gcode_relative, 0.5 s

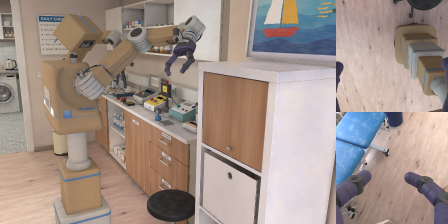R 249 -580 1465, -61 -42 -67, -39 90 -20, 43, tips 0 -36 146, 0 24 147. L 352 280 1297, 0 0 -100, 0 -100 0, 126, tips 0 75 146, 0 -74 147. Camera -287 -1518 1578, 46 85 -24, 88 -48 0

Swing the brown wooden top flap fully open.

T1 G91 G1 X-2.3 Y-69.4 Z-52.2 A-11.9 B3.0 C14.2 S24.1
T1 M100 (thumb) 0.0 9.7 -1.1
T1 M100 (index) 0.0 -6.4 -2.0
T2 G91 G1 X-0.3 Y-0.1 Z0.2
